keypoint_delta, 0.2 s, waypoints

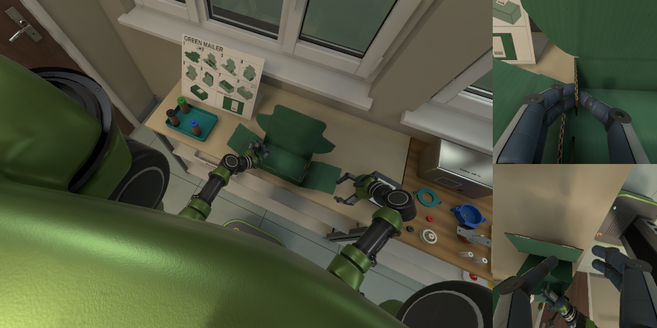R 380 809 224, -41 90 14, -13 10 -99, 50, tips 0 -34 146, 12 33 147, -12 33 146. L 70 860 457, 35 47 81, 89 9 -44, 0, tips 0 9 145, 12 -6 145, -12 -4 146. Base. Camera 909, 0 92 39, 100 0 0

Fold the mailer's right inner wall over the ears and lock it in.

R522522483505493520467485521t500500500i500501500m500500501 L500505498501496503501496503t500480490i500519489m500517491 B500500500
